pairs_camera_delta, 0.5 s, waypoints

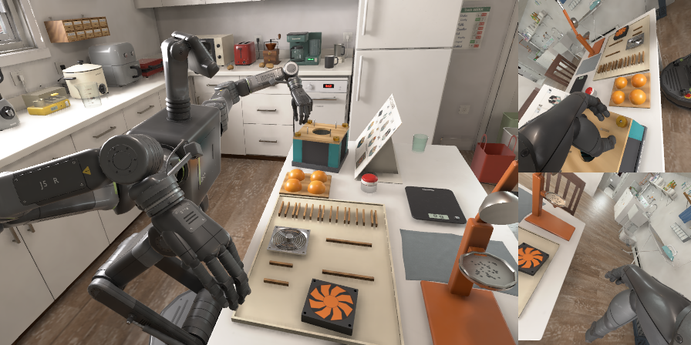R -74 166 511, 5 88 47, 85 21 -49, 96, tips 15 -12 123, 21 106 124, 4 106 125, -13 107 122, -28 104 102. L 181 -236 1437, 6 88 47, -39 -41 82, 35, tips 15 -21 124, 24 -71 125, 7 -72 125, -10 -40 66, -21 -39 60. Base. Camera 1452, -6 -88 -47

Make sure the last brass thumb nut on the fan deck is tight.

R: position x=+0 y=+0 z=+0 | L: position x=+21 y=-27 z=+37 rotation rx=-2.3 ry=-30.9 rz=-16.6 grip=+1 thumb thumb_x=+0 thumb_y=+0 thumb_z=+0 index index_x=+0 index_y=+0 index_z=+0 middle middle_x=+0 middle_y=+0 middle_z=+0 ring ring_x=+0 ring_y=+0 ring_z=-1 little little_x=-1 little_y=+0 little_z=+0 | base forward=+0 left=+0 turn_left=+0.0
